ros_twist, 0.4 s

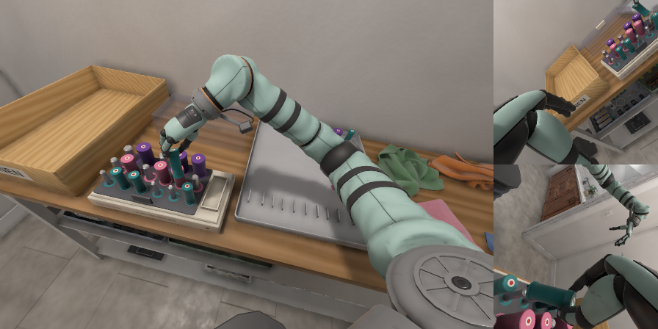R 508 -56 994, 27 30 -91, -33 92 21, 11, tips 13 22 104, 13 54 106, 5 37 53. L 439 432 1094, 0 0 -100, -87 50 0, 81, tips 13 10 103, 18 -89 104, 3 -90 105. Base. Head -27 37. Camera 177 -38 1298, 57 -36 -73, -44 -89 9

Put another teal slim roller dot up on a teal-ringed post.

right_twist: {linear: {x: 0.111, y: 0.206, z: 0.000}, angular: {x: 0.00, y: -0.53, z: 0.34}}
right_gripper: {position: 0.000}
right_thumb: {thumb_x: 0.000, thumb_y: 0.000, thumb_z: 0.000}
right_index: {index_x: 0.000, index_y: 0.000, index_z: 0.000}
right_middle: {middle_x: 0.000, middle_y: 0.000, middle_z: 0.000}
left_twist: {linear: {x: 0.000, y: 0.001, z: 0.000}, angular: {x: 0.00, y: 0.00, z: 0.00}}
left_gripper: {position: 0.081}
left_thumb: {thumb_x: 0.000, thumb_y: 0.000, thumb_z: 0.000}
left_index: {index_x: 0.000, index_y: 0.000, index_z: 0.000}
left_middle: {middle_x: 0.000, middle_y: 0.000, middle_z: 0.000}
cmd_vel: {linear: {x: 0.000, y: 0.000}, angular: {z: 0.000}}
head: {pan: 0.00, tilt: 0.00}
